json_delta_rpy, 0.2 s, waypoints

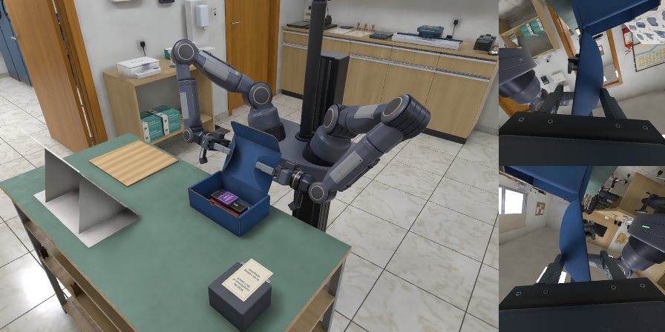R 341 -74 167, 0 100 1, -90 0 -43, 64. L 342 73 168, -1 -100 0, 90 -1 43, 64. Base. Camera 1112 664 770, -64 -55 -53, -66 76 0

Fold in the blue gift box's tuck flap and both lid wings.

{"right": {"position": {"x": 2.9, "y": -16.4, "z": 1.5}, "rotation": {"roll": -0.4, "pitch": 0.5, "yaw": -0.1}}, "left": {"position": {"x": 3.4, "y": 16.2, "z": 1.4}, "rotation": {"roll": 0.6, "pitch": 0.1, "yaw": 0.1}}, "base": {"forward": -0.5, "left": -0.3, "turn_left": 0.0}}
